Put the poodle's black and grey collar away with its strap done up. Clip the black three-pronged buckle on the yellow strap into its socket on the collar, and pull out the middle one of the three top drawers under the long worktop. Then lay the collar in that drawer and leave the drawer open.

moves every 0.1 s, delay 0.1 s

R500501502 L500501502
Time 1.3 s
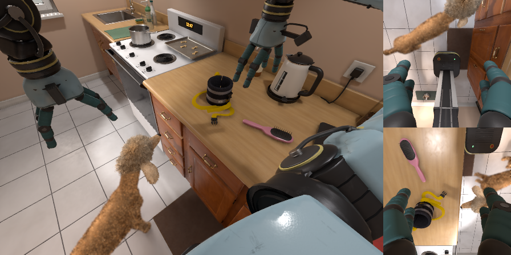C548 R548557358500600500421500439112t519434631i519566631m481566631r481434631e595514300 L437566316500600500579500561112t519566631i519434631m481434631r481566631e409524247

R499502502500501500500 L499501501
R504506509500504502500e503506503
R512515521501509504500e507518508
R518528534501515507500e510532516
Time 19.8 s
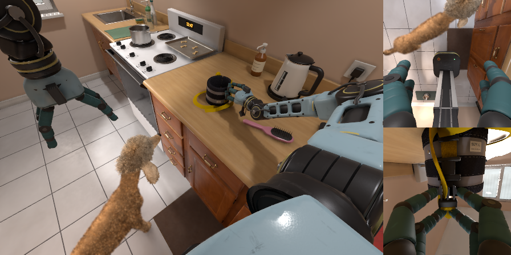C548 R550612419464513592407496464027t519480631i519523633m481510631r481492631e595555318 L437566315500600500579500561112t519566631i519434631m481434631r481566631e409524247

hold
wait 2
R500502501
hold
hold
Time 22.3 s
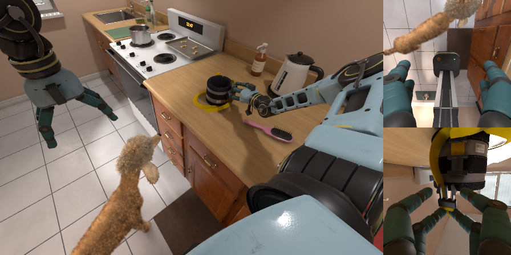C548 R554610417462520590408500461044t520468631i519529632m481510631r481491631e592542321 L437566315500600500579500561112t519566631i519434631m481434631r481566631e409524247

Rt500507500i500496500
Rt500506500i500496500
hold
hold
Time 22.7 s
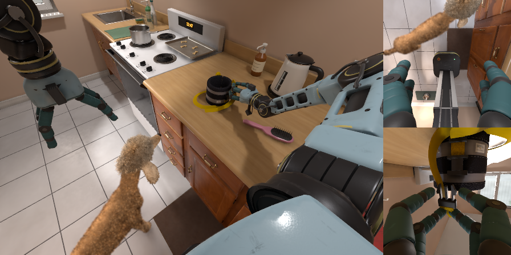C548 R554610417462520590408500461033t520475631i519525631m481510631r481491631e592542321 L437566315500600500579500561112t519566631i519434631m481434631r481566631e409524247

hold
hold
hold
hold
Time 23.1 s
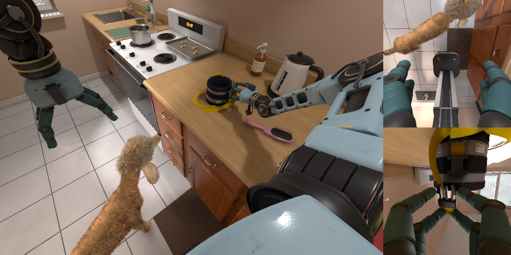C548 R554610417462520590408500461032t520476631i519524631m481510631r481491631e592542321 L437566315500600500579500561112t519566631i519434631m481434631r481566631e409524247

hold
hold
hold
hold
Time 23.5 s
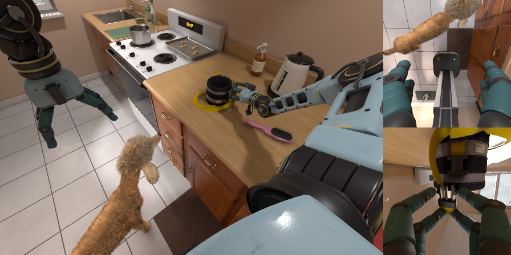C548 R554610417462520590408500461032t520476631i519524631m481510631r481491631e592542321 L437566315500600500579500561112t519566631i519434631m481434631r481566631e409524247

Rt499490500i500515501
Ri500516501
Ri500517501
Ri500514500
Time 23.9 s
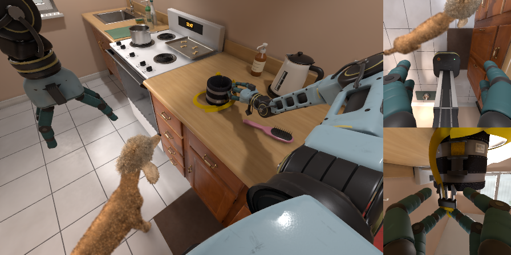C548 R554610417462520590408500461055t519467631i519538632m481510631r481491631e592542321 L437566315500600500579500561112t519566631i519434631m481434631r481566631e409524247

Ri500511500
Ri500509500
Ri500507500
Ri500506500
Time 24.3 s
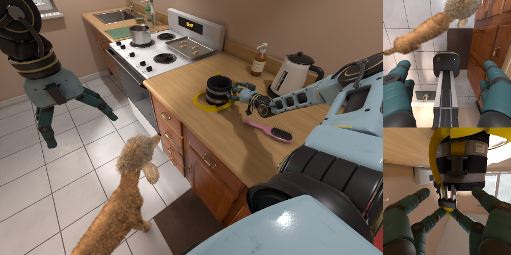C548 R554610417462520590408500461066t519466631i519548632m481510631r481491631e592542321 L437566315500600500579500561112t519566631i519434631m481434631r481566631e409524247

Ri500506500
Ri500506500
Ri500505500
Ri500505500
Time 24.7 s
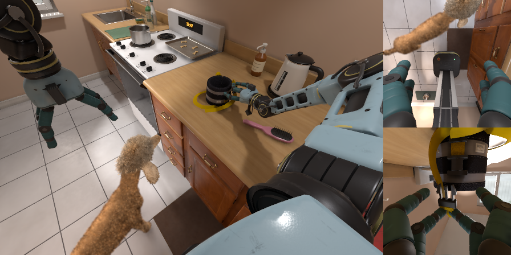C548 R554610417462520590408500461074t519466631i519556632m481510631r481491631e592542321 L437566315500600500579500561112t519566631i519434631m481434631r481566631e409524247

Ri500505500
R500502501500501500500i500505500
R498502501501502501500i500506499
R495503500503504502500i500506499
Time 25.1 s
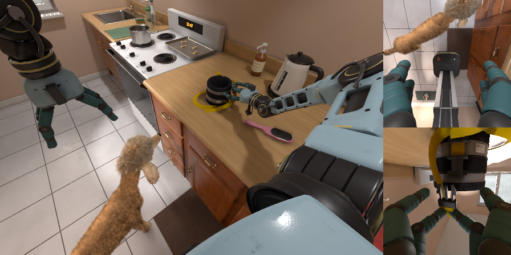C548 R554610417463520591408500462079t519466631i519561632m481510631r481491631e592542321 L437566315500600500579500561112t519566631i519434631m481434631r481566631e409524247

R490504499506507503500i500506498
R487505498508509504500
R488506502509509505500i500503499
R490507506509508506500
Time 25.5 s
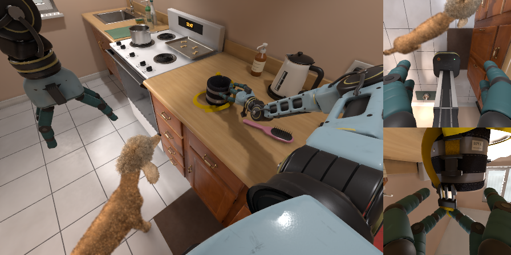C548 R551611416470512595405499470085t519466631i519567630m481510631r481491631e594548319 L437566315500600500579500561112t519566631i519434631m481434631r481566631e409524247

R494507508508505505500
R496506508506503505500
R497504505504502503500
hold
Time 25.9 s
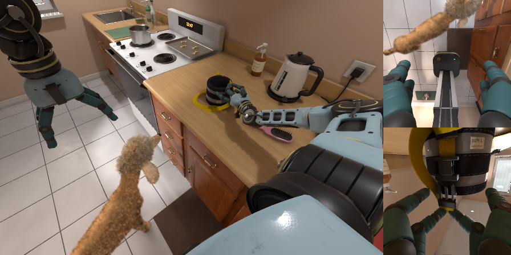C548 R549612418476501597403495476086t519466631i519568630m481510631r481491631e596567314 L437566315500600500579500561112t519566631i519434631m481434631r481566631e408524247

hold
hold
hold
R501502502501499500500
R500503503
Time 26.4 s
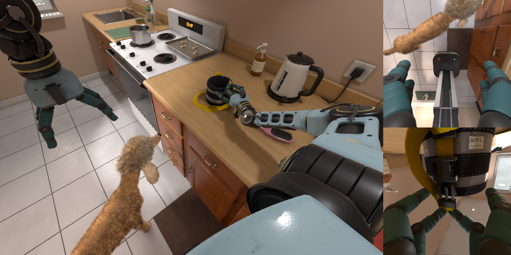C548 R548612418476501597403495476086t519466631i519568630m481510631r481491631e596568314 L437566315500600500579500561112t519566631i519434631m481434631r481566631e409524247

R500504503502499501500
R500505503502499502500
R500505503502499502500
R500505503
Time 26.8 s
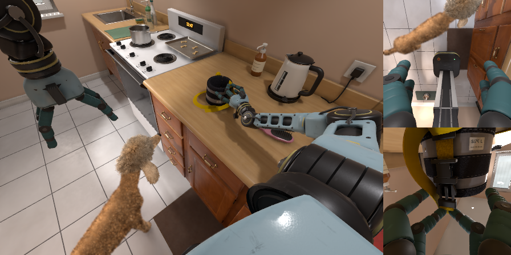C548 R548613419475498597403494475086t519466631i519568630m481510631r481491631e595571313 L437566315500600500579500561112t519566631i519434631m481434631r481566631e409524247

R500505502
R500506501
R500506501
R500506502
